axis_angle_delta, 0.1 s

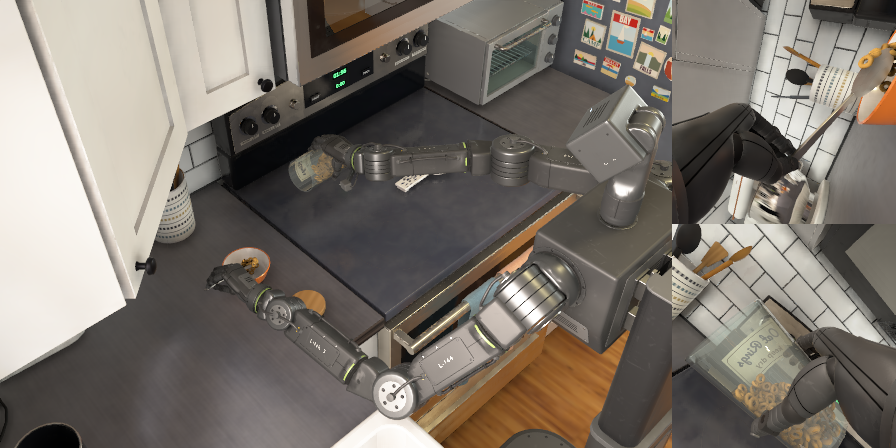R 754 112 191, 58 -1 -82, 81 7 58, 76, tips 13 -6 104, 17 84 105, 3 82 107, -11 83 103, -23 89 85. L 673 501 109, 73 46 -51, -65 23 -72, 0, tips 13 -33 104, 18 -43 106, 4 -43 105, -9 -41 102, -23 -40 92. Camera -360 982 1293, 57 -46 -68, -66 -75 -4

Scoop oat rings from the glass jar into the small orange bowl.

right position: 0.0 0.0 0.1; gripper: 6.1; thumb: 0.2 5.0 -0.4; index: 0.0 -2.6 0.2; middle: 0.1 -2.4 -0.4; ring: 0.0 -0.2 0.0
left position: -0.1 -0.3 0.7; rotation: 0.00 0.93 0.37 13.5; thumb: 0.1 -2.4 -1.1; index: -0.3 2.0 -1.0; middle: 0.0 0.4 -0.2; ring: 0.1 0.7 -0.4; little: 0.0 0.0 0.0
